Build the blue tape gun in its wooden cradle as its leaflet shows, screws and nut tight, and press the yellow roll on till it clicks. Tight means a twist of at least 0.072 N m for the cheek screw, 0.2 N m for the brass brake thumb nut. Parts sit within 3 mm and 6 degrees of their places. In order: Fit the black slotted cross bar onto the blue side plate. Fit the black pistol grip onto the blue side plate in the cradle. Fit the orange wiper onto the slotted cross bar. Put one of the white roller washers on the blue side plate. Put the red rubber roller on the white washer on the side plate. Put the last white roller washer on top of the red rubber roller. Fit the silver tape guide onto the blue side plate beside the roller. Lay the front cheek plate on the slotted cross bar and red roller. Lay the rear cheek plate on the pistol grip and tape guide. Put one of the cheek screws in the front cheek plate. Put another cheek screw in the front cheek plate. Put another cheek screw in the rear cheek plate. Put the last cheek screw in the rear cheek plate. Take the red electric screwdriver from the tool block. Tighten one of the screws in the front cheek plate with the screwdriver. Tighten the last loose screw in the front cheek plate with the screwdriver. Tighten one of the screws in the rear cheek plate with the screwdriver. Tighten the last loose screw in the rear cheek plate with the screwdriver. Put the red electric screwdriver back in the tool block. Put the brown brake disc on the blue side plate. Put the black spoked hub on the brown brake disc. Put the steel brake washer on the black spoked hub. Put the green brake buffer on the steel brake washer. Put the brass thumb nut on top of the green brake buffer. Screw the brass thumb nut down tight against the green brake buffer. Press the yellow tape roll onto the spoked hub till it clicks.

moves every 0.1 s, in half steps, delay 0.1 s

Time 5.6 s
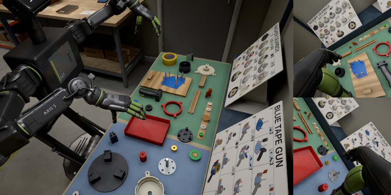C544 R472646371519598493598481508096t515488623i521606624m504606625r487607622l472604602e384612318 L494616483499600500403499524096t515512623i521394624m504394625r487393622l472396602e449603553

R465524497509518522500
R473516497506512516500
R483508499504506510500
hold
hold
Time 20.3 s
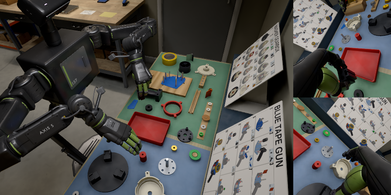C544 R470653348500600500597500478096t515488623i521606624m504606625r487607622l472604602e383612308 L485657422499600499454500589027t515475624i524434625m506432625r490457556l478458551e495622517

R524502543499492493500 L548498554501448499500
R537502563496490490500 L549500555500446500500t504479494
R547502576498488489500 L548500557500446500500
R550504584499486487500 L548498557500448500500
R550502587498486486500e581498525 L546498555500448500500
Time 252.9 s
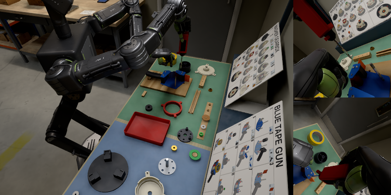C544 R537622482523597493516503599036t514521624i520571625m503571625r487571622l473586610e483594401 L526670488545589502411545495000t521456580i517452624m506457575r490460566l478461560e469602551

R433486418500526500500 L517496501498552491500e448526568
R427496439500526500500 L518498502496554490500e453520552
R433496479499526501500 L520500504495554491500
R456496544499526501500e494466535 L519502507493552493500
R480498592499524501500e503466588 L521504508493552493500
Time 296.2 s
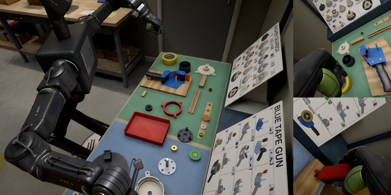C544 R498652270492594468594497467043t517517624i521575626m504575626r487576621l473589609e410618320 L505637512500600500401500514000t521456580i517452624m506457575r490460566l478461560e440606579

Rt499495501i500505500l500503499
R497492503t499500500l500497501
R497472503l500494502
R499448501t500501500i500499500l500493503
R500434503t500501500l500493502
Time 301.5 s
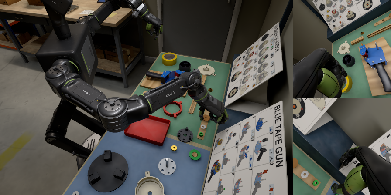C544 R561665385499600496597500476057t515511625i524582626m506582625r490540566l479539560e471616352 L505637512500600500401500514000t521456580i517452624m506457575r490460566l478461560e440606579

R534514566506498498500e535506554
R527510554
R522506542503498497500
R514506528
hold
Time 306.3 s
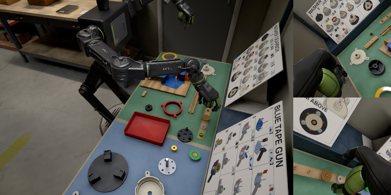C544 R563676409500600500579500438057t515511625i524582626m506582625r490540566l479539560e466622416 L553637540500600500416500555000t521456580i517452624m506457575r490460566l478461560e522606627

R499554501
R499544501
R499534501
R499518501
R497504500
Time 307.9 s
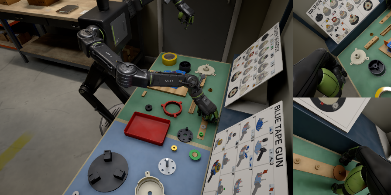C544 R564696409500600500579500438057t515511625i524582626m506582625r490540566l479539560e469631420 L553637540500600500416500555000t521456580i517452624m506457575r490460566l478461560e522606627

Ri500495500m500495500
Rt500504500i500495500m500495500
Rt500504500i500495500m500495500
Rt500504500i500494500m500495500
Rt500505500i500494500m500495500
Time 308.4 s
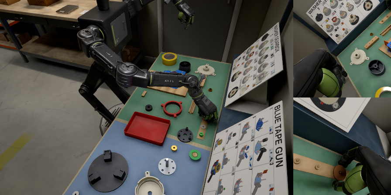C544 R564697409500600500579500438041t515519625i524574626m506574625r490540566l479539560e469631420 L553637540500600500416500555000t521456580i517452624m506457575r490460566l478461560e522606627

Rt500505500i500494500m500495500
Rt500502499i500498499m500499499
Rt500506499i499497499m500498499r500500499l500500499
Rt500511497i499495498m500496498r500500497l500500497
Rt501512498m500495499l501500497
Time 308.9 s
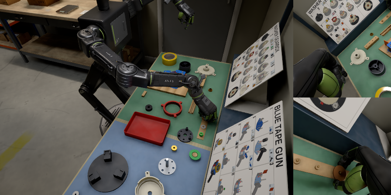C544 R565697409500600500579500438035t515521625i524570625m506571625r490540566l479539559e469631420 L553637540500600500416500555000t521456580i517452624m506457575r490460566l478461560e522606627

R497496500t501512498i499494499m500494499r500500497
R497486500m500494498r500500497l501501498
R497474500r500500497l501500498
R497464500r500500497l500500498
R499460501r500500497l500500498
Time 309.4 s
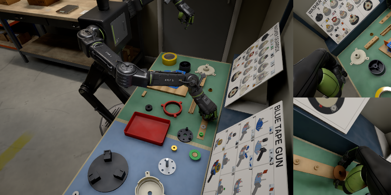C544 R564693409500600500579500438033t515522624i523570625m506570625r490540561l479540555e469629419 L553637540500600500416500555000t521456580i517452624m506457575r490460566l478461560e522606627

R499474501
R499490501r500501498l500501498
hold
hold
R497472500r499501499l500501499 L503506479499514499500
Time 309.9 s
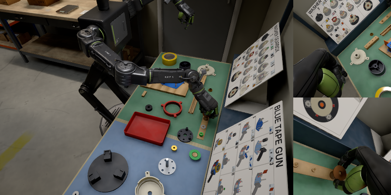C544 R564689409500600500579500438033t515522625i523570625m506570625r491541558l479541552e469628419 L553637540500600500416500555000t521456580i517452624m506457575r490460566l478461560e522606627

R497446503 L508514458496530496500
R492424509500496500500 L510520443495540494500
R484420525500494500500m500495499r500501499e484458485 L512520436495546494500
R470434553500492500500e481462482 L513522430492548494500
R456460577500490503500e478476482 L514524431492548494500
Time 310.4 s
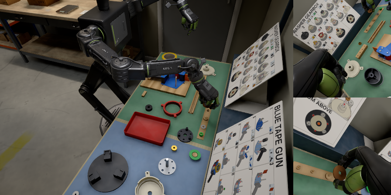C544 R562673413501600499581499441033t515522625i523570625m506570625r490542556l478542551e466621416 L556642526503600496438505579000t521456580i517452624m506457575r490460566l478461560e526608622

R449484591500490503500e477490483 L514524431492550494500
R448494595500490500500e484498488 L515524430490550495500
R448500597501488501500e489498491 L517522432490548498500
R448500597501488501500e500500497 L517522432490548498500
R448500597501490501500e504500502 L515524430490550498500
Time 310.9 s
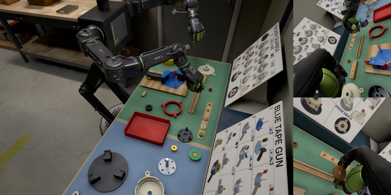C544 R549670438500600499586500449033t515522625i523570625m506570625r490542556l478542551e460618412 L561649507502599487480513597000t521456580i517452624m506457575r490460566l478461560e533614609

R449500596501490501500e511500506 L517526432490550498500
R451500592501490501500e513498512 L517522432490548498500
R452502585501490501500e519502512 L515522433492548500500
R459502574500490503500e522504515 L514520437492544500500
R467504562501492501500e522504515 L515518444493540501500
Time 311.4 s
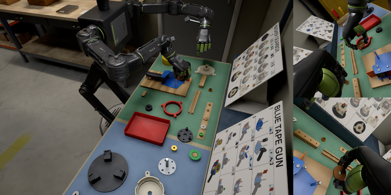C544 R536670462500600499591500458033t515522625i523570625m506570625r490542556l478542551e463617413 L566656488494598479525522594000t521456580i517452624m506457575r490460566l478461560e539623585

R476514545e518504514 L513516454494532500500
R483520529500498500500 L508512464494526500500
R491512514 L504504480497514500500
hold
hold
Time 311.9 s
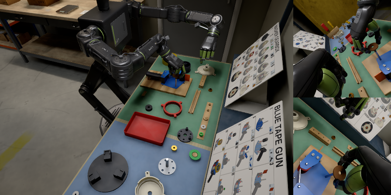C544 R531673470499600499592500460033t515522625i523570625m506570625r490542556l478542551e466618416 L569660477487596477546526585000t521456580i517452624m506457575r490460566l478461560e537625560

hold
hold
L497498503
R499500501 L498498504
L500498506
hold
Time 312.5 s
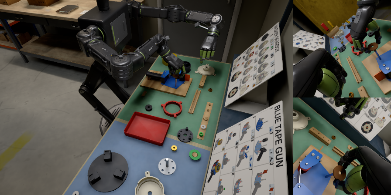C544 R531674470499600499592500460033t515522625i523570625m506570625r490542556l478542551e466619416 L569659478488597477545526585000t521456580i517452624m506457575r490460566l478461560e537625561

L497498503
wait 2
R500500503499498501500
R501502504497498500500
R501504504
R500506503
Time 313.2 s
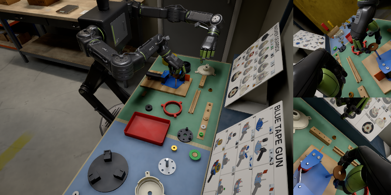C544 R532674471499600498592500461033t515522625i523570625m506570625r490542556l478542551e467619417 L569660478488597477545526585000t521456580i517452624m506457575r490460566l478461560e537625561

R499508501
R499508501
hold
hold
hold
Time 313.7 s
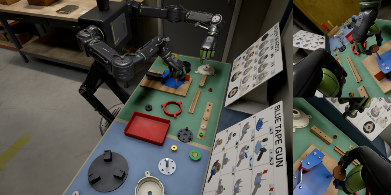C544 R532676471499600498592500461033t515522625i523570625m506570625r490542556l478542551e467620417 L569660478488597477545526585000t521456580i517452624m506457575r490460566l478461560e537625561

R499514501
R497532500
R497540500
R499540501
R497540503
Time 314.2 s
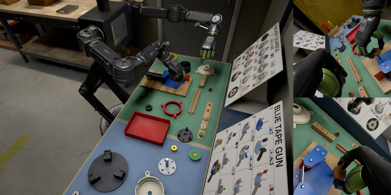C544 R532685471499600498592500461033t515522625i523570625m506570625r490542556l478542551e467625417 L569660478488597477545526585000t521456580i517452624m506457575r490460566l478461560e537625561

R499538501
R499532501
R496524501t501509498i500495499m500495499r500501500
R497510500t500503500i500498500m500498500
Rt500499500i500501500m500501500r500499500
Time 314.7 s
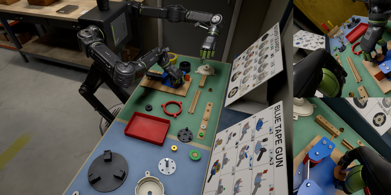C544 R532692471499600498592500461034t515522624i524570625m506571626r490543556l478542551e467629418 L569660478488597477545526585000t521456580i517452624m506457575r490460566l478461560e537625561

R499498501t500497500i499503500m500503500r500499500
Rt500495500i500505500m500505500
Rt500493500i500508500m500508500r500500503l500499501
Rt500495500i500506500m500505500r500499504l500498505
Rt500498500i500503500r500499507l500499504
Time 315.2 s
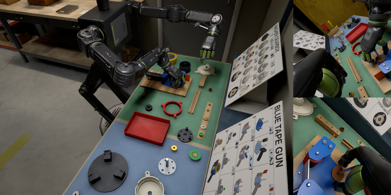C544 R532692471499600498592500461048t515515625i524577626m506578626r490542558l478541552e467630418 L569660478488597477545526585000t521456580i517452624m506457575r490460566l478461560e537625561

hold
Rr500500504l500500502
hold
Rr500500502
Rl501500502
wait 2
Rl500499501 Lt500499502i499497501
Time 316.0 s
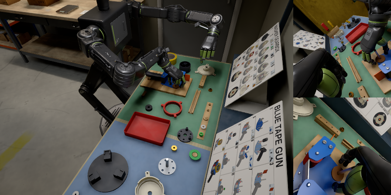C544 R532692471499600498592500461050t515514625i524579626m506579626r490541566l479540559e467630418 L569660478488597477545526585000t521456580i517452624m506457575r490460566l478461560e537625561

Lt499502518i499482505m500499511
Lt497519538i501463505m499486534
Lt495542539i505455500m499456546l501500500
Lt495551522i505466497m501443535
Lt498535506i506478496m502454514
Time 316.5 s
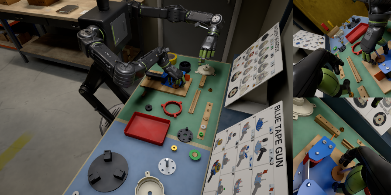C544 R532692471499600498592500461050t515514625i524579626m506579626r490541566l478539559e467630418 L569660478488597477545526585051t517485623i519409628m505429620r490460566l478461560e537625561

Lt499517498m501477501
Lt500506498m500492499
hold
hold
R499478501e504484502 L487504525503492497500t500495501i500504500m500506500
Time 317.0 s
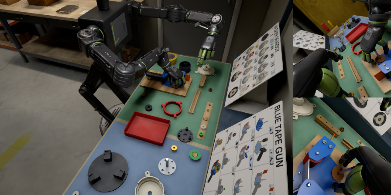C544 R532692471499600498592500461050t515514625i524579626m506579626r490541566l478539559e467630418 L569660478488597477545526585096t515511623i524397625m506394625r490460566l478461560e537625561

R499456501e503468497 L477510550507480496500t500494502i500504500
R498440504e500464494 L469516573512472495500i500501500m500501501
R498434504 L461518583512468495500t500493502m500500501r500500499l500500499
R499434501 L456520590513464497500t500499500l501500500
R499438501 L455524594516462497500t500496501i500494499m500504500l501500499e480482616
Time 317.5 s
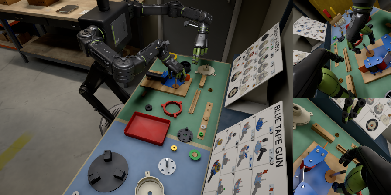C544 R532679471499600498592500461050t515514625i524579626m506579626r490541566l478539559e467623417 L562664495496599484526516595087t515503625i523404627m506398626r490460566l478461559e538627586

R497448500 L456530590517462498500t500495501i500496499m500505500r500500497l501500497e474480603
R499458499 L460534581516462500500e472484586
R499474499 L468546560513468502500t500496500r500500497l501500497e478494557
L481554536511476503500r500500497l501500498
L491554516507486502500t500508498i500499499m500498499r500500502l500500502
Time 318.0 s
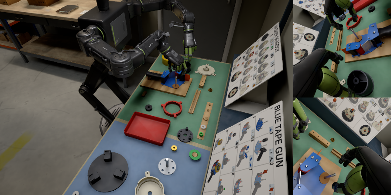C544 R532668471499600498592500461050t515514625i524579626m506579626r490541566l478539559e467616417 L553674516501600497493503600081t515498626i524400626m506403626r490460562l479461556e532623612

L496548504i500501499r500499504l500500502
L497528500l500500502
Lm500499500r500500502l500500502
Lr500500501
L497498500
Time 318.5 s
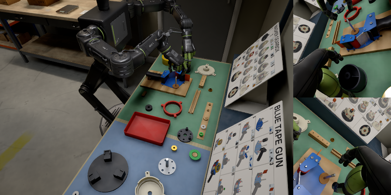C544 R532669471499600498592500461050t515514625i524579626m506579626r490541566l478539559e467616417 L552683517500600500489500599090t515506624i523401625m506401625r490460566l479461559e531626613

hold
hold
L497498497
hold
L497498497
hold
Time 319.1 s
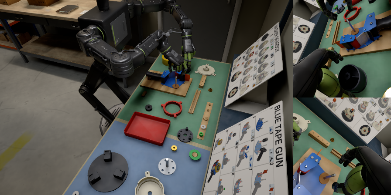C544 R532669471499600498592500461050t515514625i524579626m506579626r490541566l478539559e467616417 L552683517500600500489500599090t515506624i523401625m506401625r490460566l479461559e531626613

hold
L500516500
L500534500
L497538500
L497528500
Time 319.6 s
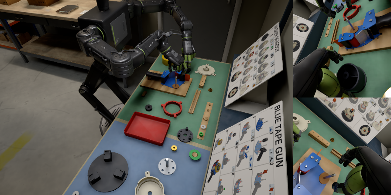C544 R532669471499600498592500461050t515514625i524579626m506579626r490541566l478539559e467616417 L553687517500600500489500599090t515506624i523401625m506401625r490460566l479461559e531628612

L497514500
hold
hold
Lt500493500i500506500m500505500
hold
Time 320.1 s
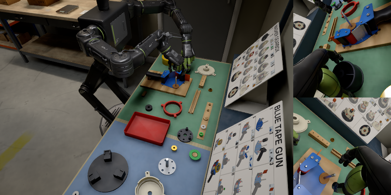C544 R532669471499600498592500461050t515514625i524579626m506579626r490541566l478539559e467616417 L552691517500600500489500599090t515506624i523401625m506401625r490460566l479461559e531630612

Lt500494500i500505500m500505500
Lt499494500i500506500m500505500
Lt499493500i500506500m500505500
Lt500494500i500506500m500505500
Lt500499500i500501500m500505500
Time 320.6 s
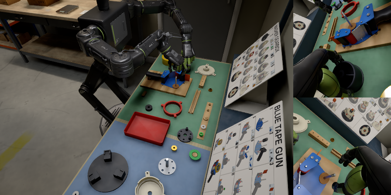C544 R532669471499600498592500461050t515514625i524579626m506579626r490541566l478539559e467616417 L552691517500600500489500599071t515496624i524411625m506410625r490460566l479461559e531630612

Lt500494500i500503500m500502500
Lt501482500i500509501m500506500r500500497l500500498
Lt502470498i499514500m500511499l501500497
L499496499t502468496i499516499m500514498r500500497
L499488499i498517499m500515498r500500497l501499497
L497476500r500500497
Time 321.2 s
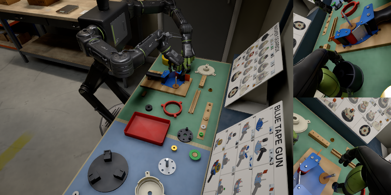C544 R532669471499600498592500461050t515514625i524579626m506579626r490541566l478539559e467616417 L553690517500600500489500599067t515493624i524411625m506411625r490460562l479461556e531630612

L497464500r500500497l500500498
L497460500r500500497l500500498
L497472500
L497488500r500499497l500499498
hold
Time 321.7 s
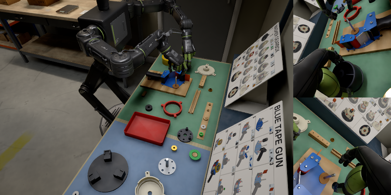C544 R532669471499600498592500461050t515514625i524579626m506579626r490541566l478539559e467616417 L552684517500600499489501599067t515493624i524411625m506411625r490460559l479460553e531627612

hold
R497492481499484496500 L497472500r499499499l500499499
R497484460499468493500 L497444500e503472500
R495480449499458490500 L497418497
R495480446499454490500 L493406493t501470496r500498499
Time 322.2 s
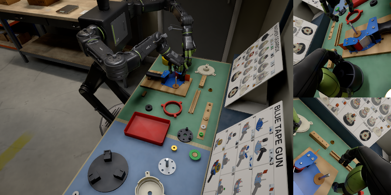C544 R532667466503600497597496476050t515514625i524579626m506579626r490541566l478539559e461616413 L553676517500600499489501599067t515493624i524411625m506411625r490458556l478459551e531624613

R496480445500454492500 L483408469
R499480445502454490500 L472422445
R499480445502454490500 L462452421
R496480445502452490500 L456480405e525478416
R496480445505452490500 L453496400
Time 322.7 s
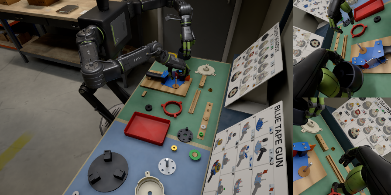C544 R532662451513599501597487519050t515514625i524579626m506579626r490541566l478539559e441616403 L546657503500600499489501599067t515493624i524411625m506411625r490457556l478459551e535616604

R498480443505454490500 L453498402
R498478446505454490500 L454498407
R499480450506454492500 L458502414
R500482457506460492500 L466512429497500500500e500500431
R499486469505468493500 L473522446
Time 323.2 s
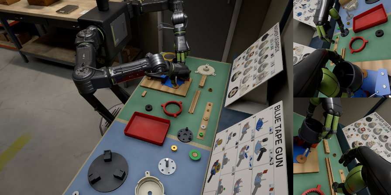C544 R533657436519597513580477556050t515514625i524579626m506579626r490541566l478539559e432619400 L535658477500600500489500599067t515493624i524411625m506411625r490457556l478459551e539613578

R499490487503480497500 L485530471
L492534491
R498496504 L498522504
L498506504499500499500
hold
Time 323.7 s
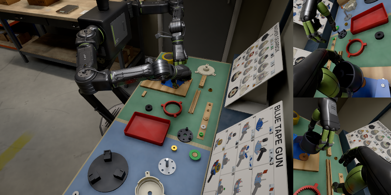C544 R533655433519597517572475565050t515514625i524579626m506579626r490541566l478539559e434621401 L532665471500600499489501599067t515493624i524411625m506411625r490457556l478459551e539617571

hold
hold
hold
R500498506 L500498506
L500498508
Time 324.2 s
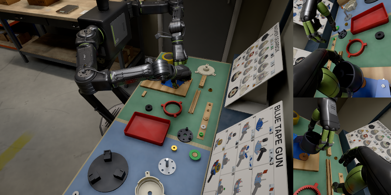C544 R533655432519597517572475565050t515514625i524579626m506579626r490541566l478539559e434621401 L532665470500600499489501599067t515493624i524411625m506411625r490457556l478459551e539617570

hold
hold
hold
L500498500
L500502500
L501506501
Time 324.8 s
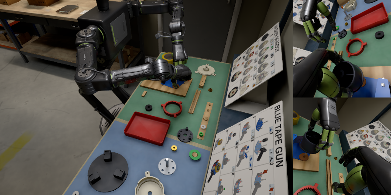C544 R533655433519597517572475565050t515514625i524579626m506579626r490541566l478539559e434621401 L533665471500600499489501599067t515493624i524411625m506411625r490457556l478459551e539617571

L500506503
R498496504 L498506504
L498508504
hold
hold
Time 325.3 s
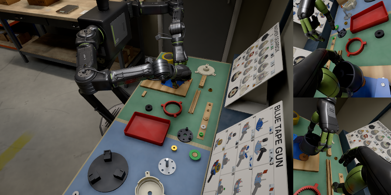C544 R533655433519597517572475565050t515514625i524579626m506579626r490541566l478539559e434621401 L533668471500600499489501599067t515493624i524411625m506411625r490457556l478459551e539618571

hold
L499500501
L499514501
L499532501
L500540503
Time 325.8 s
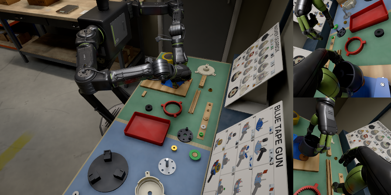C544 R533655433519597517572475565050t515514625i524579626m506579626r490541566l478539559e434621401 L533671471500600499489501599067t515493624i524411625m506411625r490457556l478459551e539619571

L500542503
L500544503e499520499
L497542503
L499534501499500499500
L499526501t501477498i499513500m500511499
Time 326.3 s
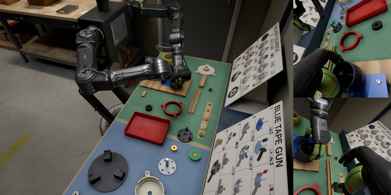C544 R533655433519597517572475565050t515514625i524579626m506579626r490541566l478539559e434621401 L533683471500600499489501599067t515494624i524411625m506411625r490457556l478459551e538625570

L500512503t500492500i500504500m500504500
Lt500501500i500499500m500499500
Lt500503500i500497500m500497500
Lt500504500i500495500m500495500
Lt500508500i500492500m500492500r500502504l500500503
L497498503t500506500i500496500m500496500r500501503l500501503
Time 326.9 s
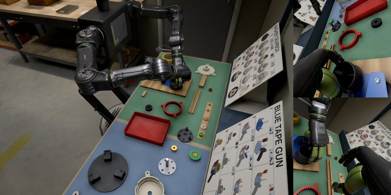C544 R533655433519597517572475565050t515514625i524579626m506579626r490541566l478539559e434621401 L533685471501600499489501599077t515499624i524407625m506406626r490457556l478459551e538627570

Lt500502500r500502506l501502506
Lm500501500r500501504l500501503
Lr500500504l500500503
Lr500500502l500500502
Lr500500502
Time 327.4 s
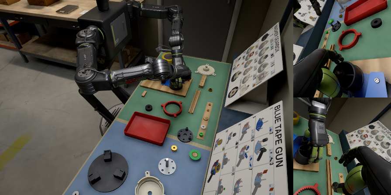C544 R533655433519597517572475565050t515514625i524579626m506579626r490541566l478539559e434621401 L533685471501600499489501599084t514502624i524404625m506404626r490459563l478460557e538627570

Lr500500502l501500501
Lr500500502l501500501
Rt500498500i499504500m500496498 Lr500501501
Rt500490501i497513501m499479487 Lr500501501l500501501
Rt500480500i494521500m499467468
Rt500478498i494521498m500474459
Rt500484497i495512497m501487469
